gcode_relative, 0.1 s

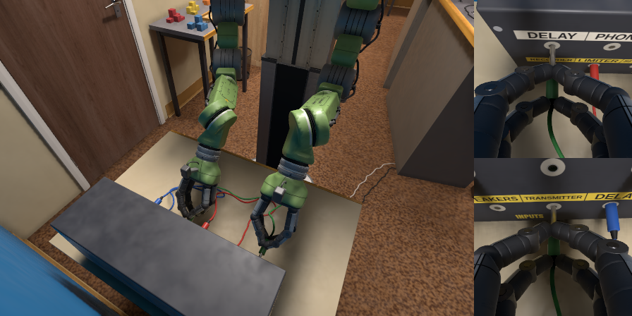R 630 -10 83, 63 0 -77, 0 -100 0, 0, tips 18 -7 146, 18 5 146, -18 9 147, -18 -8 148. L 630 203 139, 64 -1 -77, 0 -100 0, 0, tips 18 5 146, 18 -7 147, -18 -10 146, -18 9 147. Base. Camera 877 272 662, -59 -34 -73, -48 88 -2

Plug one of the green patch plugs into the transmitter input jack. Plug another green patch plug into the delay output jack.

T1 G91 G1 X1.8 Y-0.1 Z0.1 A0.0 B0.0 C0.0 S0.6
T2 G91 G1 X1.8 Y-0.2 Z0.2
